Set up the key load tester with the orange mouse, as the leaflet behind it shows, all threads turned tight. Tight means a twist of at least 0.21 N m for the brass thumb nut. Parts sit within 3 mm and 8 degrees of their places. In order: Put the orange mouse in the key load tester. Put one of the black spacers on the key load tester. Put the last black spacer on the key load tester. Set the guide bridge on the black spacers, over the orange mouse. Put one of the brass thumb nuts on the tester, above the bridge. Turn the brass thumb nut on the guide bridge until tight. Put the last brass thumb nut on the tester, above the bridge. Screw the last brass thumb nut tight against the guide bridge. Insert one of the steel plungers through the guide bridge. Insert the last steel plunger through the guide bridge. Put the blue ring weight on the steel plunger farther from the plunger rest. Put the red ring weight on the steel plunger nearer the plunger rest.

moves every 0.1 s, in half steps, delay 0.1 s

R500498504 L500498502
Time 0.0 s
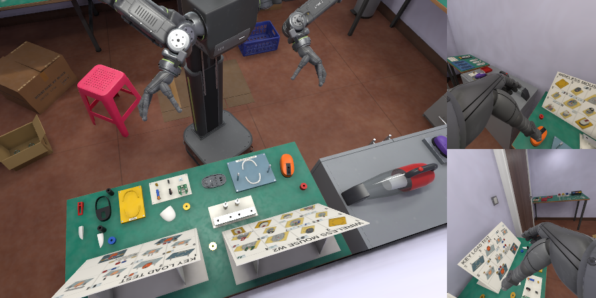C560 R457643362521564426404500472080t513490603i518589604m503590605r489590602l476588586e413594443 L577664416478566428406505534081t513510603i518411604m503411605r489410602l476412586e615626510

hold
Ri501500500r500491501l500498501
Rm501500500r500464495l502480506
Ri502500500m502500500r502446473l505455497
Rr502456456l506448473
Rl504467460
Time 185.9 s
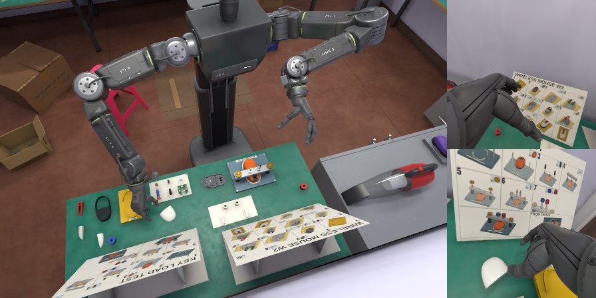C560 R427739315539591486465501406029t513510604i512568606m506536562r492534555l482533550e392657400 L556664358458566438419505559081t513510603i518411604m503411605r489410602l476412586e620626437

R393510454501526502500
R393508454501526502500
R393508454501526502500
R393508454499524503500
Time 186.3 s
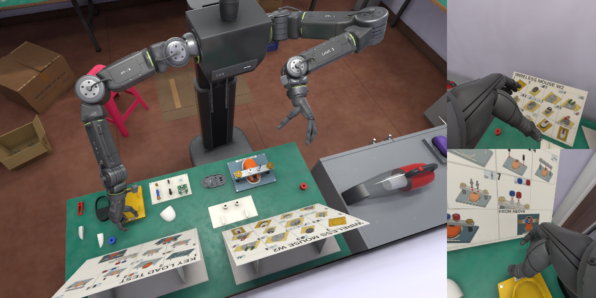C560 R409740307536591481452501413029t513510604i512568606m506536562r492534555l482533550e393660398 L556664358458566438419505559081t513510603i518411604m503411605r489410602l476412586e620626437

R401510458499522503500
R415508462498520501500e527528466
R444504476500514500500
hold
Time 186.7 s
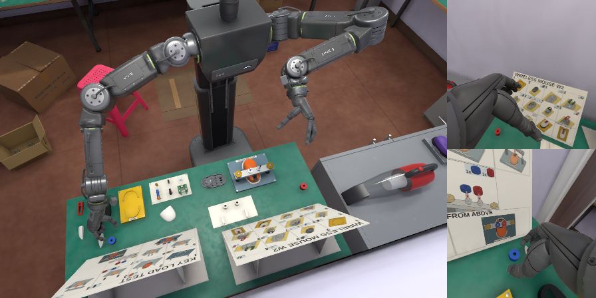C560 R391743299533591476440501420029t513510604i512568606m506536562r492534555l482533550e397665393 L556664358458566438419505559081t513510603i518411604m503411605r489410602l476412586e620626437

hold
hold
hold
R507522496499500503500
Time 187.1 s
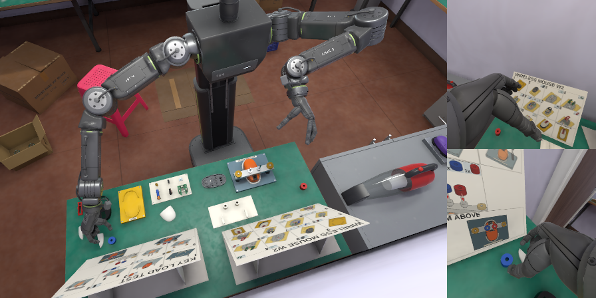C560 R390743298533591475439501421029t513510604i512568606m506536562r492534555l482533550e398665392 L556664358458566438419505559081t513510603i518411604m503411605r489410602l476412586e620626437

R514544491
R520552490
R516544491
R513530494
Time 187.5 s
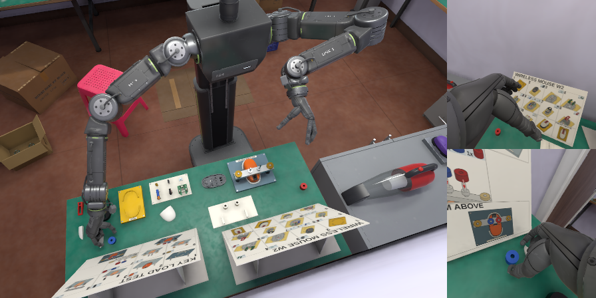C560 R392752296532591475439500421029t513510604i512568606m506536562r492534555l482533550e402672389 L556665358458566438419505559081t513510603i518411604m503411605r489410602l476412586e620626437

R508518498
R504508501
R504504501
hold
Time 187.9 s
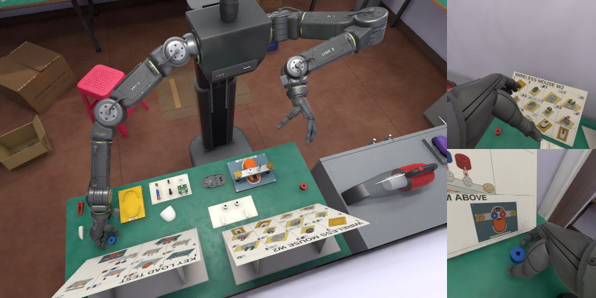C560 R393754295532591475439500421030t513510604i512568606m506536562r492534555l482533550e404674387 L556664358458566438419505559081t513510603i518411604m503411605r489410602l476412586e620626437

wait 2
Rt500505500i500495500
hold
Rt500505500
Rt499505500i500494500
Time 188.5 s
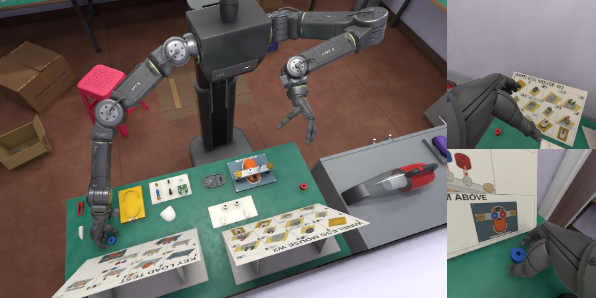C560 R393754295532592475439500421025t513513604i512565606m506536562r492534555l482533550e404674387 L556664358458566438419505559081t513510603i518411604m503411605r489410602l476412586e620626437

Ri500494500
Rt499504500i500494500
Rt499504500i500493500
Rt500505500i500493500
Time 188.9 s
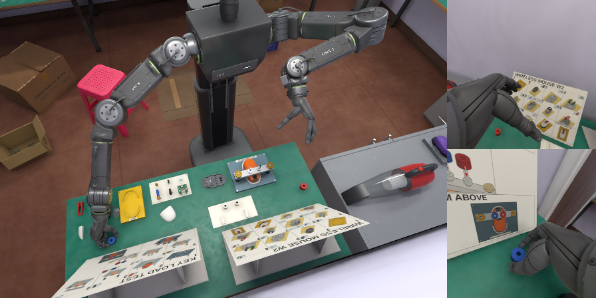C560 R393754295532592475439500421019t513516605i512559606m506536562r492534555l482533550e404674387 L556664358458566438419505559081t513510603i518411604m503411605r489410602l476412586e620626437

Rt500505500i501493500
Rt500505500i501492500
Rt500503499i501495498
Rt500507498i501491497m500500499r500500499l500500499
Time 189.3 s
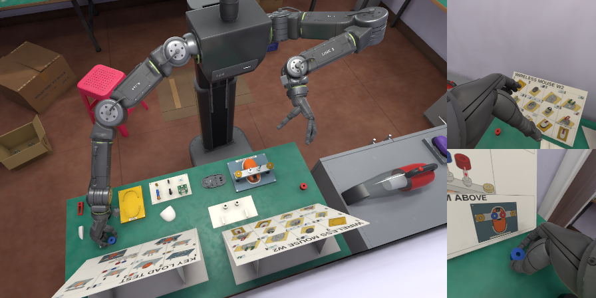C560 R393754295532591475439499421014t513519605i513555607m506536562r492534555l482533550e404674387 L556664358458566438419505559081t513510603i518411604m503411605r489410602l476412586e620626437

Rt500510497i501489496m500500497r500500497l500500498
Ri501490497
R505490503m500500497l501500498
R510474505498498501500t501508499i501492498m500500497r500500498l501500498
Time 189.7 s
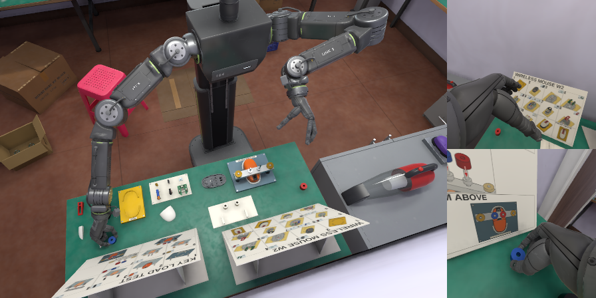C560 R393754295532592475439500421013t512519604i513554605m506536559r492534553l482533548e404674387 L556664358458566438419505559081t513510603i518411604m503411605r489410602l476412586e620626437

R526460515498494501500t501507499r500500498
R551456528500486500500t502505500i501495499m500500498r500500498l500500498
R575458539500480500500t501505499r499501499l500501499
R595464548500476500500t501507499i501494499
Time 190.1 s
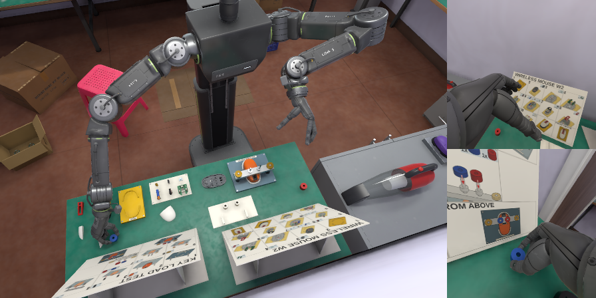C560 R399748298533592477443499418014t513519605i513554606m506536556r492533551l483533546e398667392 L556664358458566438420505559081t513510603i518411604m503411605r489410602l476412586e620626437

R607468552499472498500i501493498r500501499
R611468553499470498500t501508499i501491498m500501499r500501499l500501499
R611468553499470498500t501509498i501491497r500501498
R612468555500470500500t501510498i501490497m500501498l500500498
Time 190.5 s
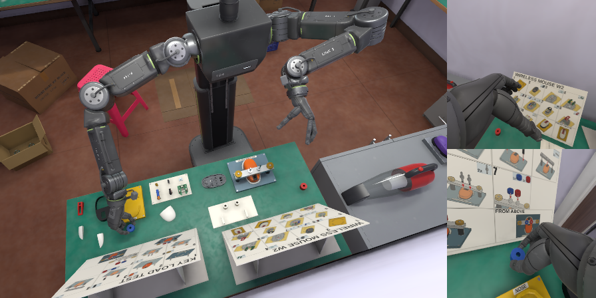C560 R418742306536592482458499409014t513519605i513554606m506537555r492535550l482534545e394661397 L556664358458566438419505559081t513510603i518411604m503411605r489410602l476412586e620626437

R612468555502470499500r500501498l500500498
R612470555501470497500m500500498
R609470554501470497500l500501499
R609470554502470499500
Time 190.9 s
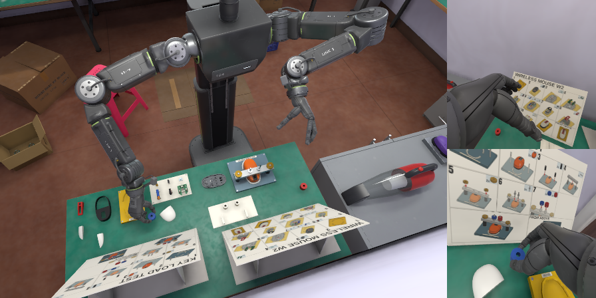C560 R438737316539592489475499403014t513519605i513554606m506538553r492536548l482534543e392659399 L556664358458566438419505559081t513510603i518411604m503411605r489410602l476412586e620626437

R611468553500470500500
R611468553500468500500
R612472555501468497500
R612476555501470497500
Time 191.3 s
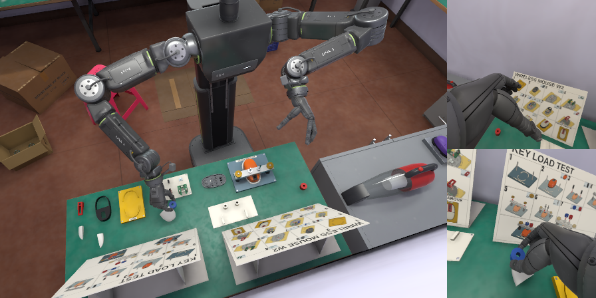C560 R458731325540592496494499400014t513519605i513554606m506537553r492536548l482535543e393659398 L556664358458566438419505559081t513510603i518411604m503411605r489410602l476412586e620626437

R611478553501470497500e521520473
R611482553500470500500e525522467
R611484553500470500500
R612486555500470500500
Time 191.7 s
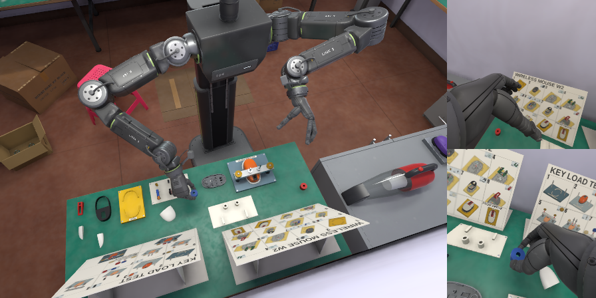C560 R478728335540592504513499401014t513519605i513554606m506537553r492536548l482535543e397663392 L556664358458566438419505559081t513510603i518411604m503411605r489410602l476412586e620626437

R613486553500472500500
R613486553500472500500
R611486553499472498500
R611486553501470497500e562534451
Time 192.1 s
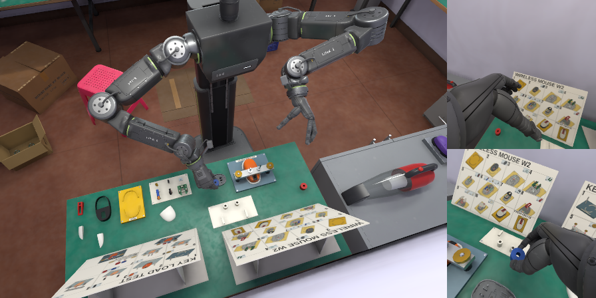C560 R499725345538592512530499405014t513519605i513554605m506537553r492536548l482535543e406671385 L556664358458566438419505559081t513510603i518411604m503411605r489410602l476412586e619626437

R612486555502470499500e570532449
R611486553500470500500e579532450
R609486552500472500500e582530453
R604486549499474498500t501508498i501492498r500501499e584526459
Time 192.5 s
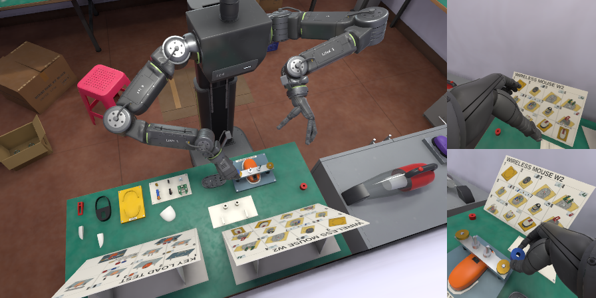C560 R519723354535592519548500412014t513519605i513554606m506537553r492536548l482535543e419677376 L556664358458566438419505559081t513510603i518411604m503411605r489410602l476412586e619626437

R592492545499476498500i501493498m499500501r499500500l500500501e578522467
R575502537500480500500t501509498i501492498e566522477
R553508527500486500500i501491497e548516485
R528512516i501492498
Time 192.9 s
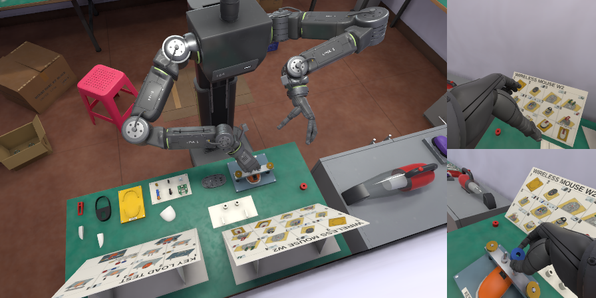C560 R537723362532591524561500421014t513519604i513554606m505537554r491536548l481535543e432681371 L557664358458566438419505559081t513510603i518411604m503411605r489410602l476412586e619626437

R511510507t501505499i501495498
R501508504i501495499m500500502r501500501l501499501
R499504503r501499502l501499502
Rm500500502
